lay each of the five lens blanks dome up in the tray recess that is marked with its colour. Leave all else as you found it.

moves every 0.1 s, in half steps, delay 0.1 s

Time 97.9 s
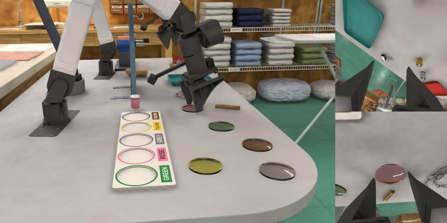C518 R521575482533594509466503594067 L505548603541591493455527585075

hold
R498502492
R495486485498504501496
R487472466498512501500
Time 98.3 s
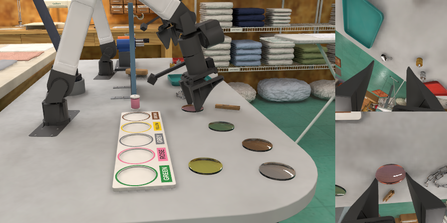C518 R521575482533594509466503594064 L505548603541591493455527585075

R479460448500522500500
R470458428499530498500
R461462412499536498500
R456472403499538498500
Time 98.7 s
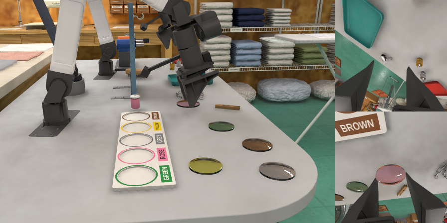C518 R516568470534594503481503598064 L505548603541591493455527585075

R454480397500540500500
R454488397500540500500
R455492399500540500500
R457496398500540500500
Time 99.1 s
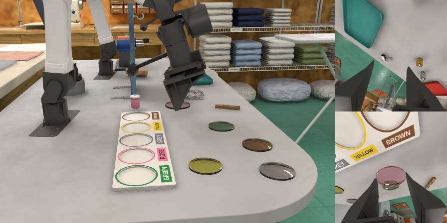C518 R508565449534594494509503600064 L505548603541591493455527585075

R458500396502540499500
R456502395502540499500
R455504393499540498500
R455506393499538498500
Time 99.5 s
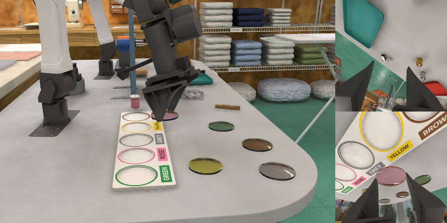C518 R499565428531594485536503593064 L505548603541591493455527585075

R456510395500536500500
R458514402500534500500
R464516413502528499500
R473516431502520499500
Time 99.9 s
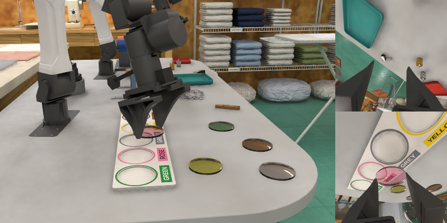C518 R490567408527594477558503582064 L505548603541591493455527585075

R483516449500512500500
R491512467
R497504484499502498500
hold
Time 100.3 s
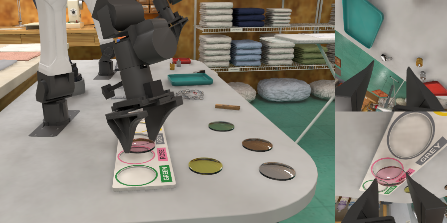C518 R487570399524594476564503577064 L505548603541591493455527585075

hold
hold
R495508497
R491514497498500501500
R491516499
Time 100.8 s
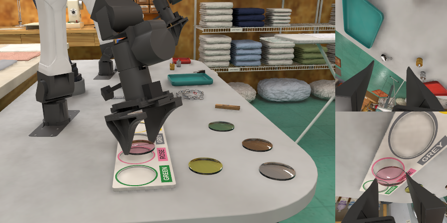C518 R486571398525594475564503577064 L505548603541591493455527585075

R497512499
R499510498
R497510499
R497508499
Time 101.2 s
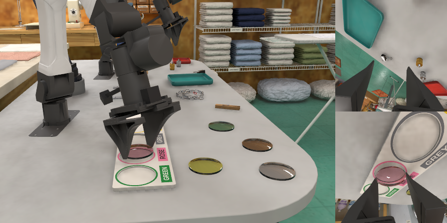C518 R486573398525594475564504577064 L505548603541591493455527585075

hold
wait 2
R496498499
R496496501501500502500
R496500501
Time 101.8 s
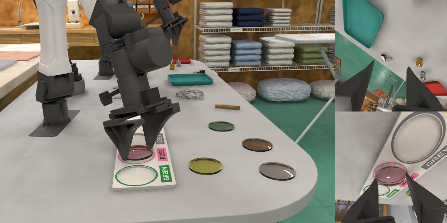C518 R485573398525594475564504577064 L505548603541591493455527585075

R497504497
hold
hold
hold
R496504501501500502511
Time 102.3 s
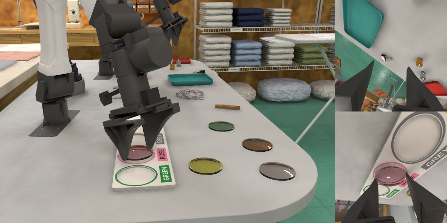C518 R485573398525594475564504577064 L505548603541591493455527585075

hold
R495504497499500503500
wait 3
R496498499
R495494497497500503500
R493494490
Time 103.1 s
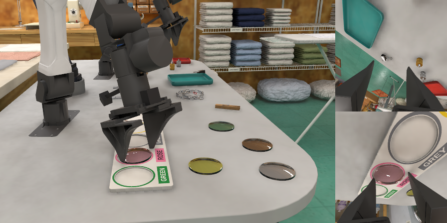C518 R485573399525594475563504577075 L505548603541591493455527585075

R490496482
R493496483
R492498488
R496500493
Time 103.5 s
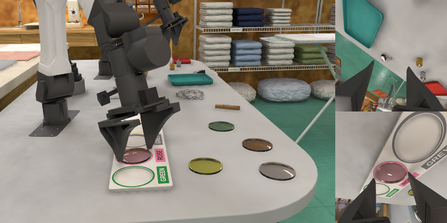C518 R484573397524594474563505577075 L505548603541591493455527585075

hold
hold
hold
R501486497
R507472496500498500500
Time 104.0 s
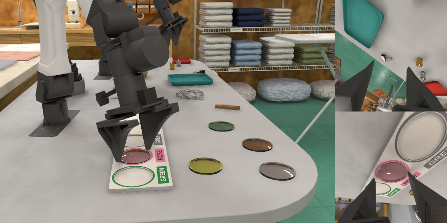C518 R484573396524594474563505577075 L505548603541591493455527585075

R525460492499496498500
R546458487499494498500
R571466486499490498500
R586482487500488500500
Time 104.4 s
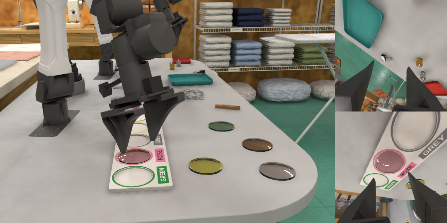C518 R488566395525593475562505579075 L505548603541591493455527585075

R591500488500488500500
R589512488500488500500
R577520490501490502500
R565522494501492502500
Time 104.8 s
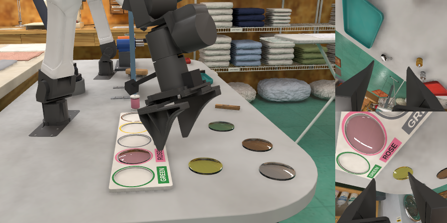C518 R506565392528593476555505583075 L505548603541591493455527585075

R547524495
R529524499
R515516500500498500500
R506508500
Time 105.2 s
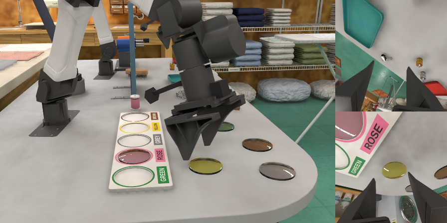C518 R516569391528593477552505585075 L505548603541591493455527585075

hold
hold
R506510500
R511520496
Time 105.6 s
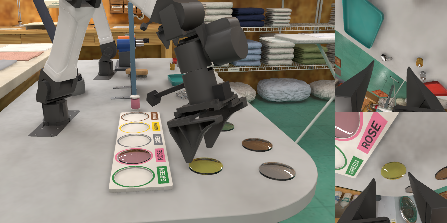C518 R517570391529593477551505586075 L505548603541591493455527585075

R515528495
R517528494
R513522496
R510514497
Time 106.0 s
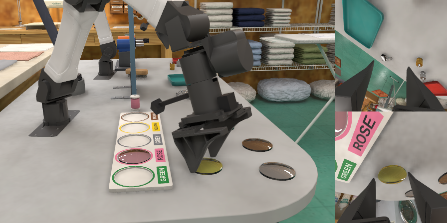C518 R519575390528593478551505586075 L505548603541591493455527585075

R506510498
hold
hold
R506508498499500498486
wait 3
R506510498
R504510499500500500500
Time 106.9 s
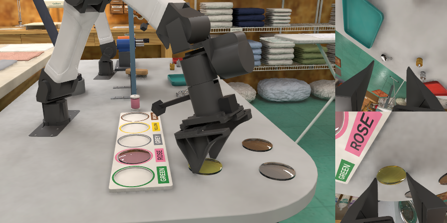C518 R519575390529593478551505586064 L505548603541591493455527585075

R501500504
R496486508501498502496
R486470521500496500500
R472454538499490498500
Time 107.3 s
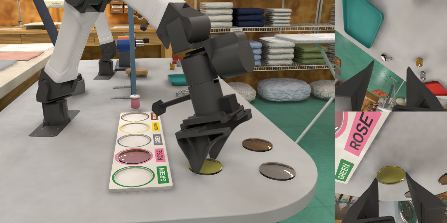C518 R519574390528593478551505586064 L505548603541591493455527585075

R457448556499486498500
R447458570499484498500
R438474581500482500500
R436486588501480502500
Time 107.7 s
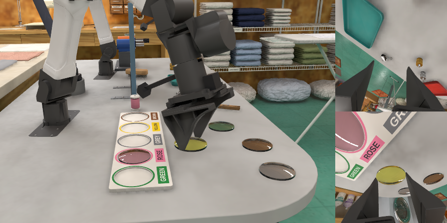C518 R511566400531593480544505590064 L505548603541591493455527585075

R436494588500480500500
R435496584500482500500
R434502582500482500500
R437508583500482500500
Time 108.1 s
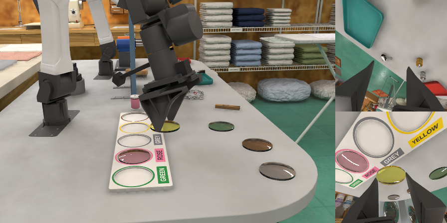C518 R498564418532594485531505595064 L505548603541591493455527585075

R438516581500484500500
R444522568499486498500
R455524550499490498500
R468522538
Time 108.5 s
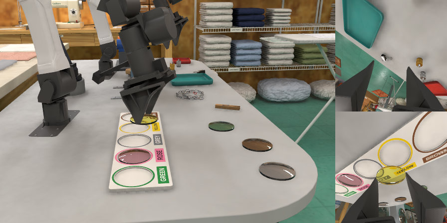C518 R486567434533594489521504598064 L505548603541591493455527585075

R484516522
hold
R498502501
hold
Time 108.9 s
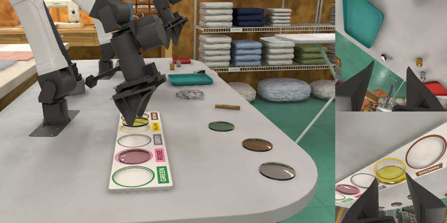C518 R482570439534594490518504598064 L505548603541591493455527585075

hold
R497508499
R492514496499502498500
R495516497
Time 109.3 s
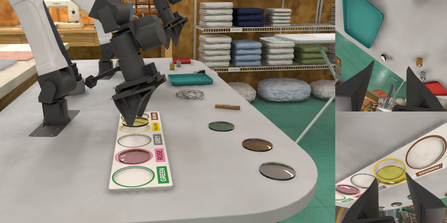C518 R481570439534593490519504598064 L505548603541591493455527585075

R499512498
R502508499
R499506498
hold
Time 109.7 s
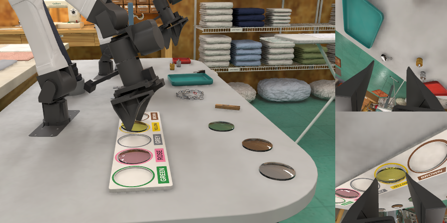C518 R481573439535593489519504598064 L505548603541591493455527585075

hold
R500496500499506496500
R500488500498512492500
R502482499496520489500
R503482501496526487500
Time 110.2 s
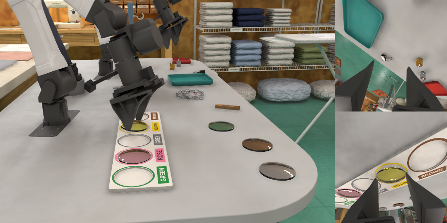C518 R481572439536592487523504597064 L505548603541591493455527585075

R501486502496526487500
R500492500494526489500
R502500499495520491500
R502504499498514492500
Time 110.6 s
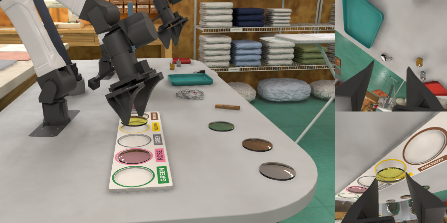C518 R481569439540589478540505591064 L505548603541591493455527585075

R502504499498508494500
R502500499
hold
hold
